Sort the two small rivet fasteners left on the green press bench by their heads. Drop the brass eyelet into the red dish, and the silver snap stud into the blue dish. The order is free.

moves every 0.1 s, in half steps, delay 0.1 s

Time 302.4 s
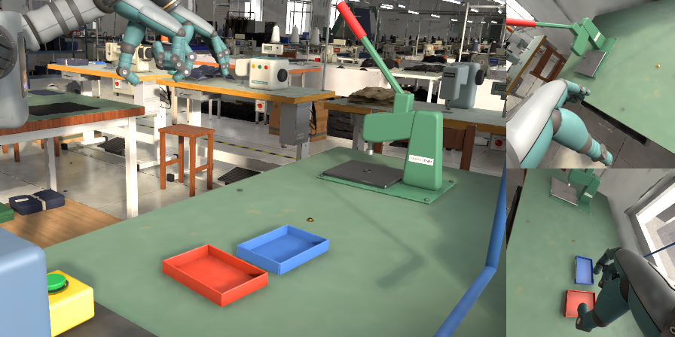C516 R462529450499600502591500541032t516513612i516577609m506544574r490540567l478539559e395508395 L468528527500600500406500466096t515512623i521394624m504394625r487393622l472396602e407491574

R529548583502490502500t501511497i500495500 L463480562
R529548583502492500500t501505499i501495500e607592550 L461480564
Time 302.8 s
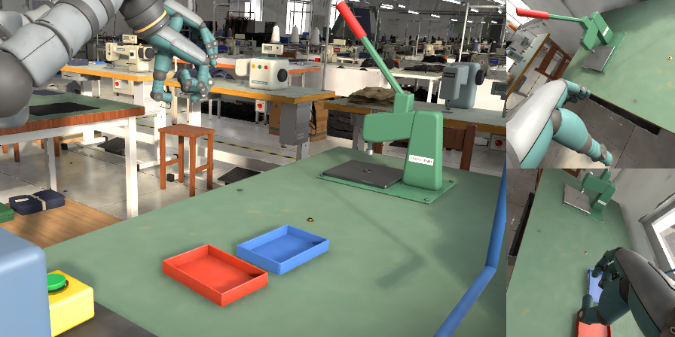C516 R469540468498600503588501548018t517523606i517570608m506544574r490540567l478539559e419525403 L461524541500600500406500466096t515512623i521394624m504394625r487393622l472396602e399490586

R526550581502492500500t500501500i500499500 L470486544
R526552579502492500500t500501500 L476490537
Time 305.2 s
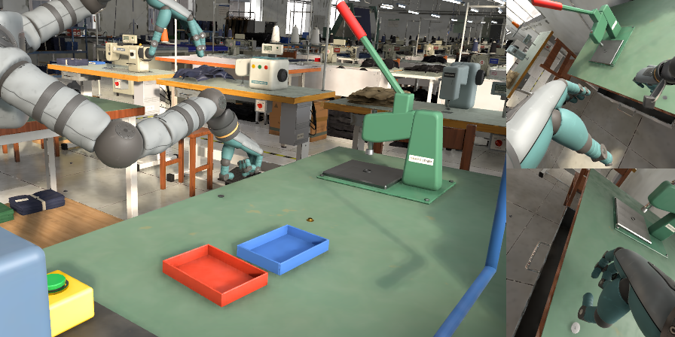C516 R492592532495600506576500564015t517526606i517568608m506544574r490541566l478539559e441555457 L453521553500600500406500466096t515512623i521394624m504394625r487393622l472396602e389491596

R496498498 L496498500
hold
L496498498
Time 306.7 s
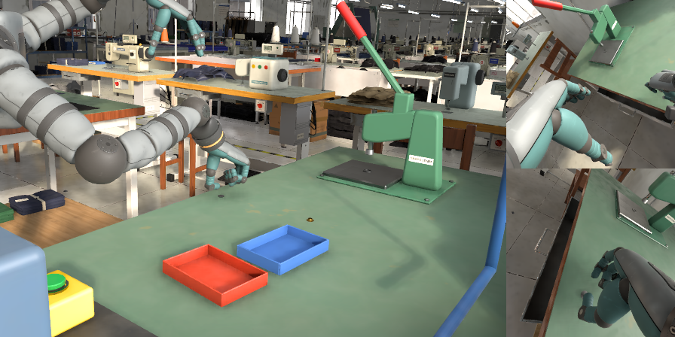C516 R484597522495600506577500564015t517526606i517568608m506544574r490541566l478539559e436560444 L453521553500600500406500466096t515512623i521394624m504394625r487393622l472396602e389491596

R492520494
R496514498
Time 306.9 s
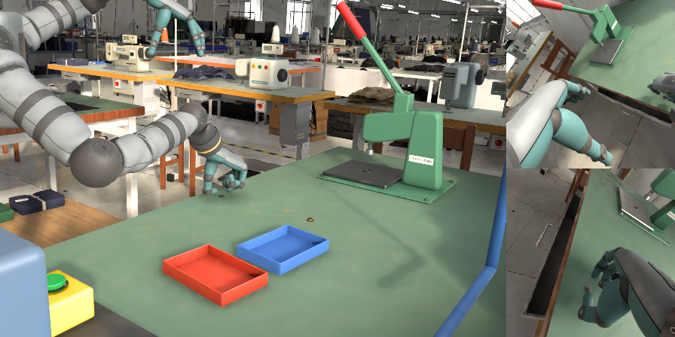C516 R483599521495600506577500564015t517526606i517568608m506544574r490541566l478539559e435560444 L453521553500600500406500466096t515512623i521394624m504394625r487393622l472396602e389491596

R498508500
hold
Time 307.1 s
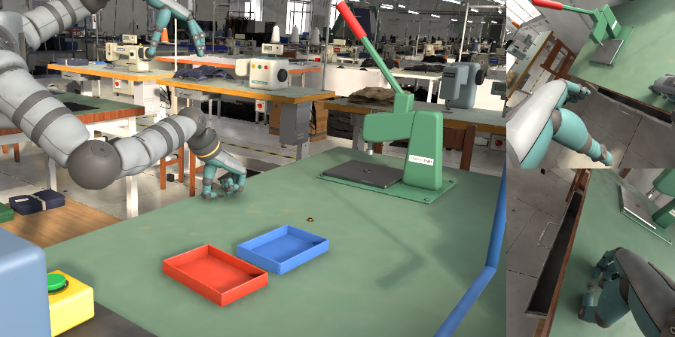C516 R483601521495600506577500564015t517526606i517568607m506544574r490541566l478539559e435561443 L453520553500600500406500466096t515512623i521394624m504394625r487393622l472396602e389491596

hold
Rt500501500i500499500
Rt500505500i500496500
hold
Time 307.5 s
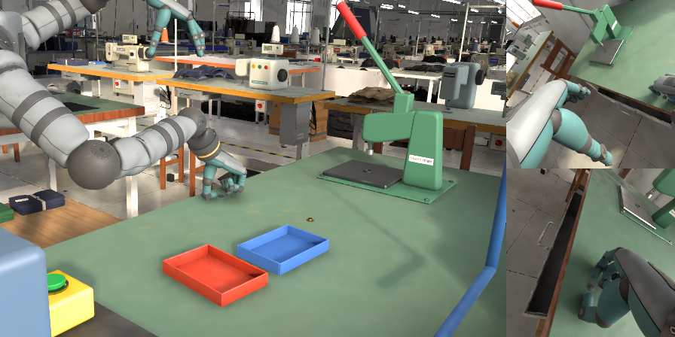C516 R483601521495600506577500564015t517526606i517568607m506544574r490541566l478539559e435561443 L453521553500600500406500466096t515512623i521394624m504394625r487393622l472396602e389491596

Ri500496501
Ri501496501
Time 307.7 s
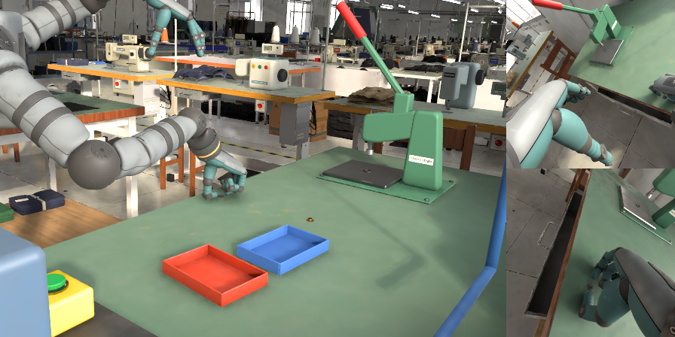C516 R483601521495600506577500564011t517529606i517565607m506544574r490541566l478539559e435561444 L453521553500600500406500466096t515512623i521394624m504394625r487393622l472396602e389491596

Ri501496501
R496504498t501502500i501495500
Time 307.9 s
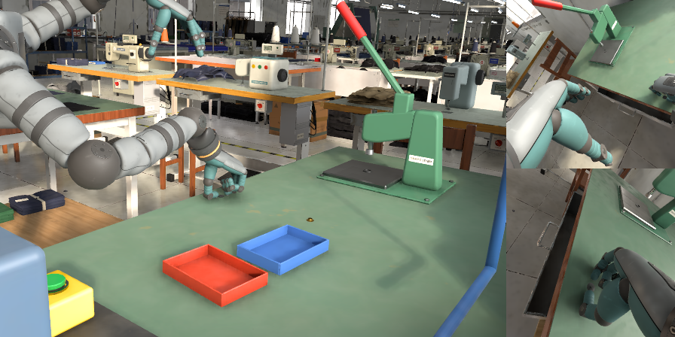C516 R483601521495600506577500564009t517530606i518564608m506544574r490541566l478539559e435561444 L453521553500600500406500466096t515512623i521394624m504394625r487393622l472396602e389491596

R496504498498500500500t500503500i500495500
Ri500495500
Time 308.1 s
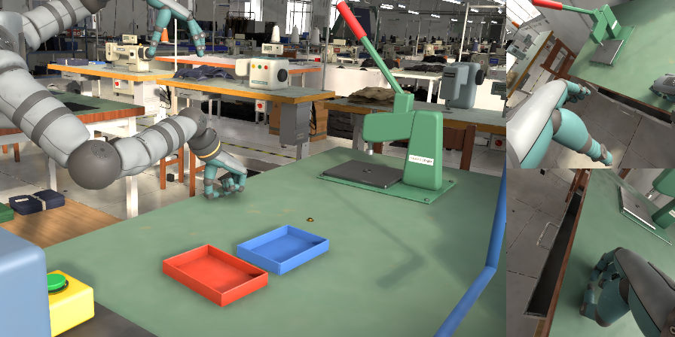C516 R483601521495600506577500564006t517531606i519560607m506544574r490541566l478539559e435561444 L453521553500600500406500466096t515512623i521394624m504394625r487393622l472396602e389491596

Rt500503501i500496501
Rt500501500i500500501
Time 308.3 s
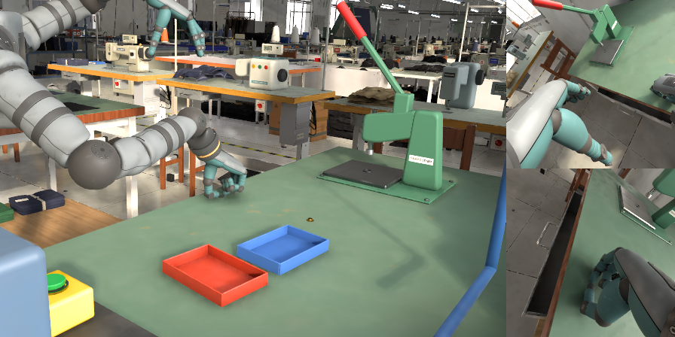C516 R483601521495600506577500564003t517533606i518559607m506544574r490541566l478539559e435561444 L453521553500600500406500466096t515512623i521394624m504394625r487393622l472396602e389491596

Ri500499499m500500499r500500499l501500499
Rm500500498r500500498l501501498
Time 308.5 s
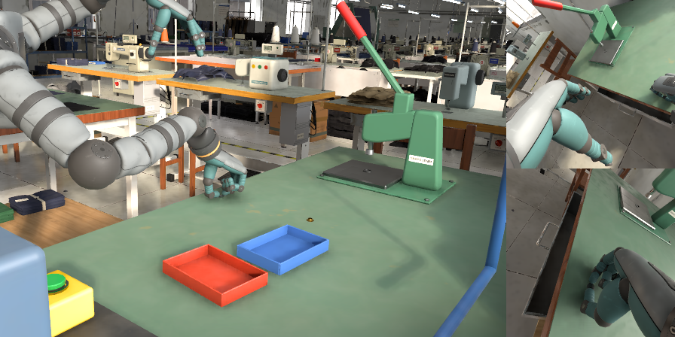C516 R483600521495600506577500564003t517533607i518558608m506544574r490541566l478539559e435561444 L453521553500600500406500466096t515512623i521394624m504394625r487393622l472396602e389491596

Rt500501499i500497499m500500497r500500497
Rm500500497l500501498
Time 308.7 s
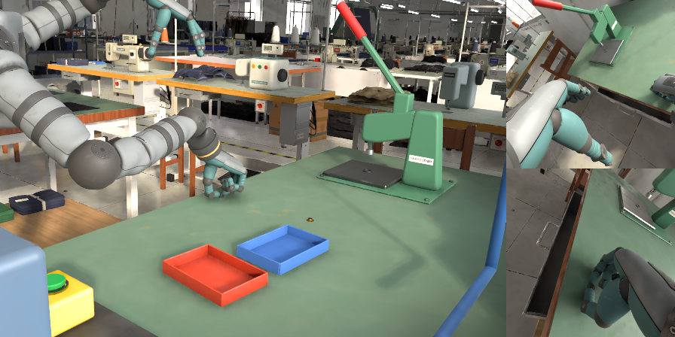C516 R483601521495600506577500564003t517533606i518558607m506544573r490541565l479539558e435561444 L453521553500600500406500466096t515512623i521394624m504394625r487393622l472396602e389491596

hold
hold
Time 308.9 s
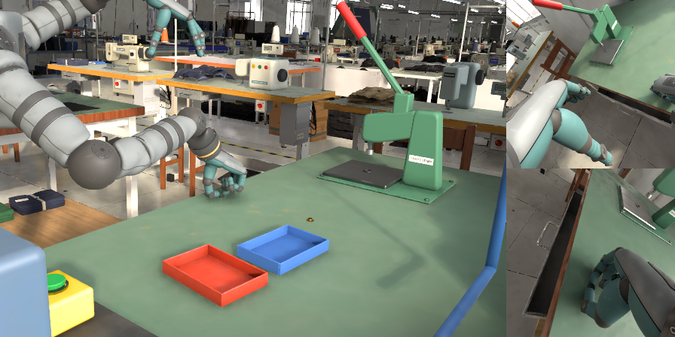C516 R483601521495600506577500564002t517533606i518558607m506544571r490541563l479540557e435561444 L453521553500600500406500466096t515512623i521394624m504394625r487393622l472396602e389491596

R496500498
R498492496
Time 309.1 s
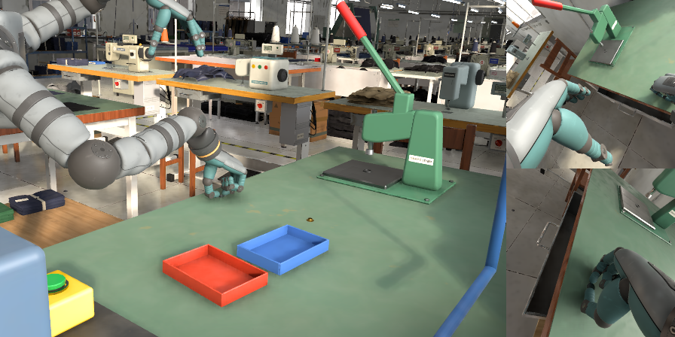C516 R483601521495600506577500564002t517533606i518558608m506544570r490541563l479540556e435561444 L453521553500600500406500466096t515512623i521394624m504394625r487393622l472396602e389491596

R500480492500502500500
R503468488
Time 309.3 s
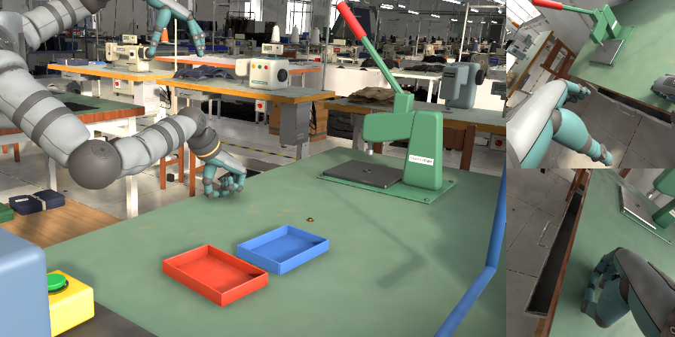C516 R483600521495600506577501564002t517533606i518558608m506544570r490541563l479540556e435561443 L453521553500600500406500466096t515512623i521394624m504394625r487393622l472396602e389491596

R509464475500504500500
R514460463502506498500
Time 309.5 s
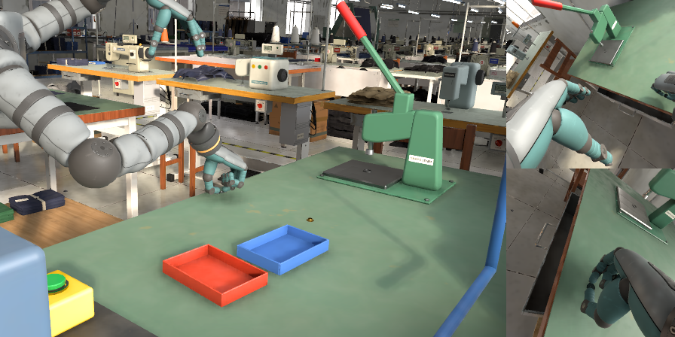C516 R484596519495600506577500563002t517533606i518558608m506544570r490541563l479540556e436559441 L453521553500600500406500466096t515512623i521394624m504394625r487393622l472396602e389491596

R521462447502508498500
R526466432502508498500
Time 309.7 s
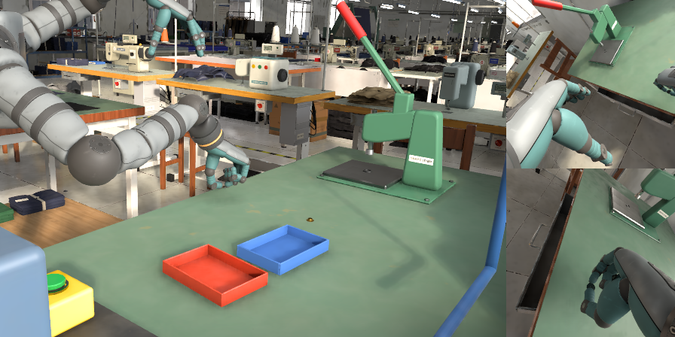C516 R486593516496600506579499562002t517533606i518558608m506544570r490541563l479540556e436558439 L453521553500600500406500466096t515512623i521394624m504394625r487393622l472396602e389491596

R532472420502510498500
R535478414500512498500e489472451
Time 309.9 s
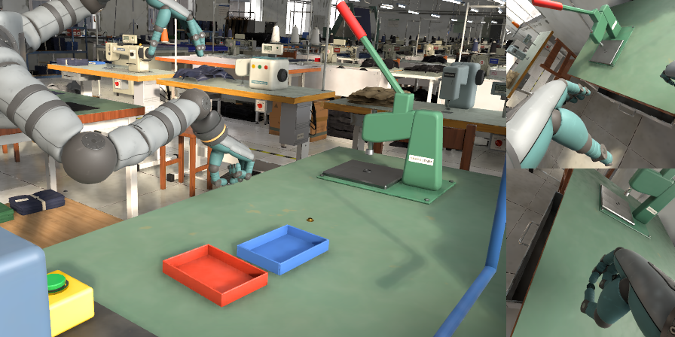C516 R490588506497600508581498558002t517533606i518558608m506544570r490541563l479540556e434554431 L453521553500600500406500466096t515512623i521394624m504394625r487393622l472396602e389491596

R537484410500514498500
R537488410502514498500
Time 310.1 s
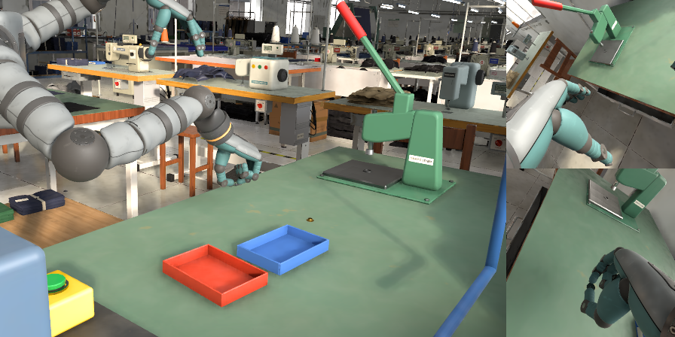C516 R493586499498600508583498555002t517533606i518558608m506544570r490541563l479540556e434552428 L453520553500600500406500466096t515512623i521394624m504394625r487393622l472396602e389491596

R535496408502512498500
R537500408502512496500
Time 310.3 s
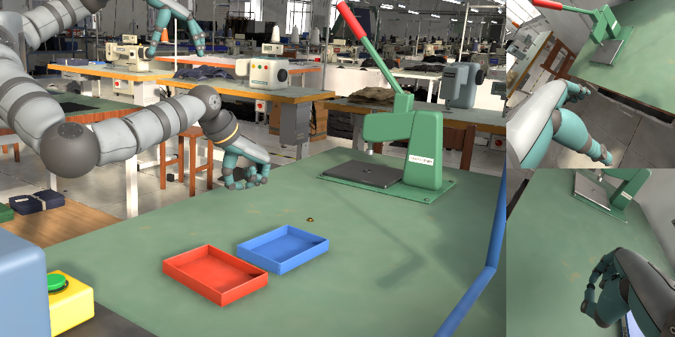C516 R498585488499600509586496551002t517533606i518558608m506544570r490541563l479540556e432550423 L453521553500600500406500466096t515512623i521394624m504394625r487393622l472396602e389491596

R537506410502514496500
R535510412500514496500
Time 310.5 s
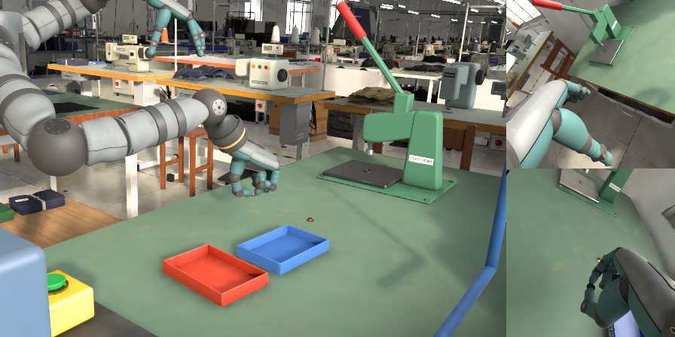C516 R502585478501600510588495547002t517533606i518558608m506544570r490541563l479540556e429548419 L453521553500600500406500466096t515512623i521394624m504394625r487393622l472396602e389491596

R533516416500512496500
R532520422502510498500
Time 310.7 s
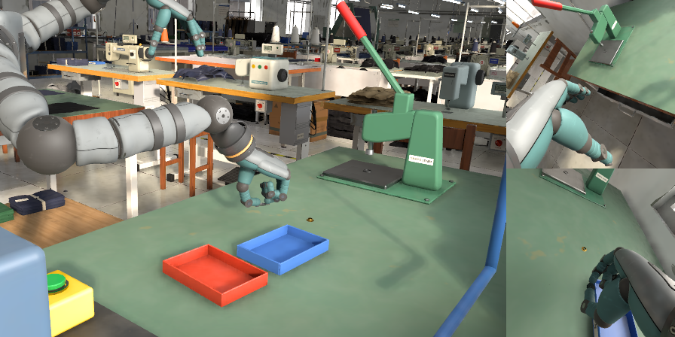C516 R507587468502599510591494542002t517533606i518558608m506544570r490541563l479540556e428546416 L453521553500600500406500466096t515512623i521394624m504394625r487393622l472396602e389491596

R524526435502510498500
R519530449500508498500
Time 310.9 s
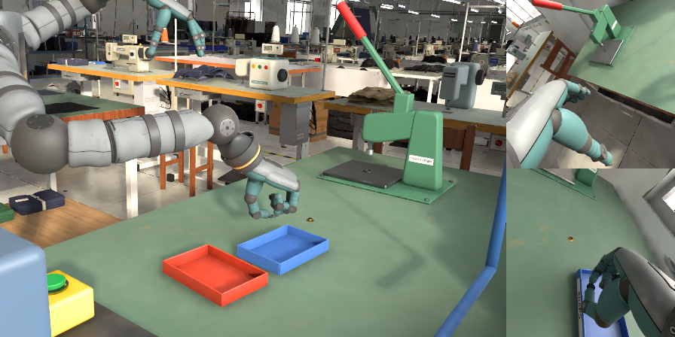C516 R511589459503599511592493538002t517533606i518558608m506544570r490541563l479540556e427546415 L453521553500600500406500466096t515512623i521394624m504394625r487393622l472396602e389491596

R512530465500506498500
R505528482
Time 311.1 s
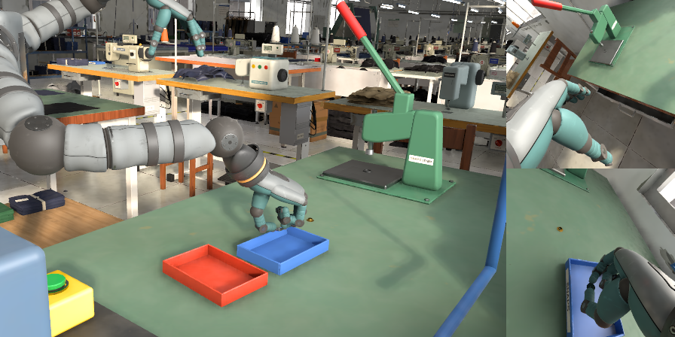C516 R514592453504599511593492535002t517533606i518558608m506544570r490541563l479540556e426547415 L453521553500600500406500466096t515512623i521394624m504394625r487393622l472396602e389491596

R502522492
R500514498
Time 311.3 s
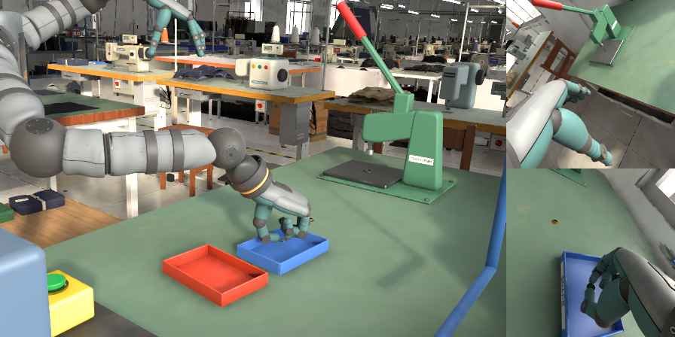C516 R515596450505599512594492534002t517533606i518558608m506544570r490541563l479540556e426548416 L453521553500600500406500466096t515512623i521394624m504394625r487393622l472396602e389491596

hold
hold
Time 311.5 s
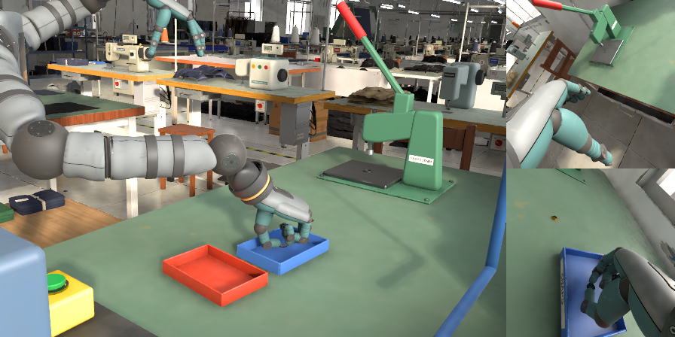C516 R515598450505599511594491534002t517533606i518558608m506544570r490541563l479540556e426548416 L453521553500600500406500466096t515512623i521394624m504394625r487393622l472396602e389491596

R496498502
hold
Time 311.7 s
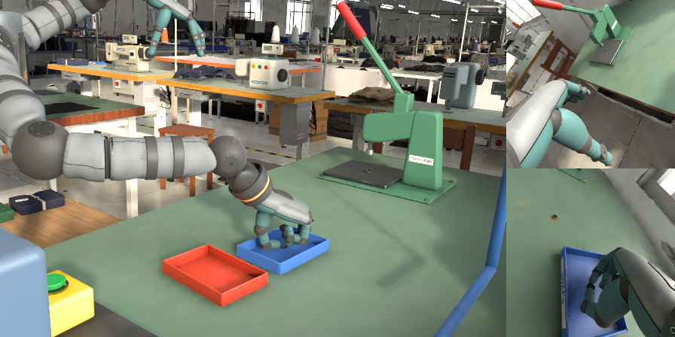C516 R515598450505599511594491534002t517533606i518558608m506544570r490541563l479540556e426548416 L453521553500600500406500466096t515512623i521394624m504394625r487393622l472396602e389491596

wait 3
R496496502
hold
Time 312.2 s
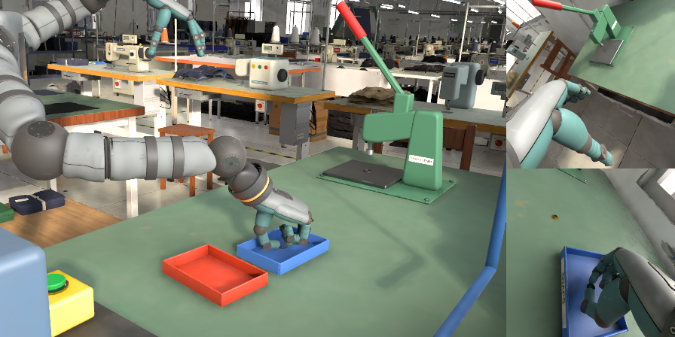C516 R515598450505599511594491534002t517533606i518558608m506544570r490541563l479540556e426548416 L453521553500600500406500466096t515512623i521394624m504394625r487393622l472396602e389491596

hold
hold
Rt500501500i500498499r500500499
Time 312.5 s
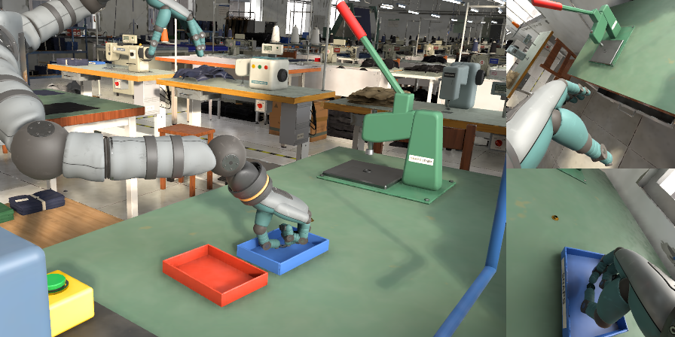C516 R515598450505599511594491534002t517533606i518558608m506544570r490541563l479540556e426548416 L453521553500600500406500466096t515512623i521394624m504394625r487393622l472396602e389491596

Rt500500499i500499500r500500499
Rt500499500i500501500r500500501
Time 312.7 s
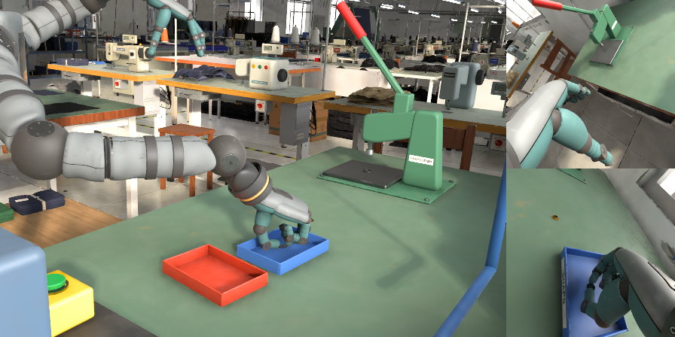C516 R515598450505599511594491534002t517533606i518558608m506544570r490541562l479540556e426548416 L453521553500600500406500466096t515512623i521394624m504394625r487393622l472396602e389491596

Rt500498500i500502500r500500501
Rt500497500i500503500
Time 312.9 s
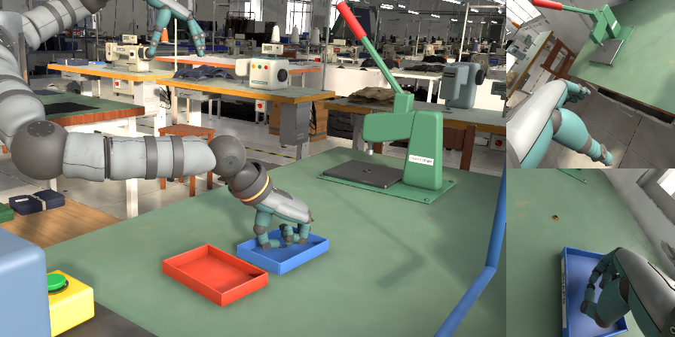C516 R515598450505599511594491534003t517533606i518558608m506544570r490540563l479540556e426548416 L453521553500600500406500466096t515512623i521394624m504394625r487393622l472396602e389491596

Rt500494500i499508500m500500501r500500501l500500501
Rt500494501i499509500m500500502r500500502l500500502
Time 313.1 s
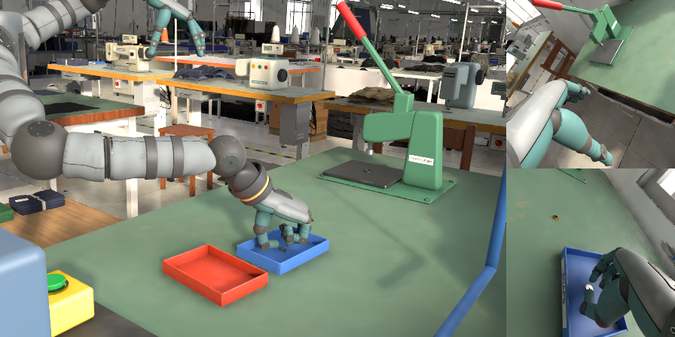C516 R515598450505599511594491534006t517531606i518560608m506544570r490540563l479540556e426548416 L453521553500600500406500466096t515512623i521394624m504394625r487393622l472396602e389491596

Rt500496500l500499502
Rm500500503r500500502l501499502
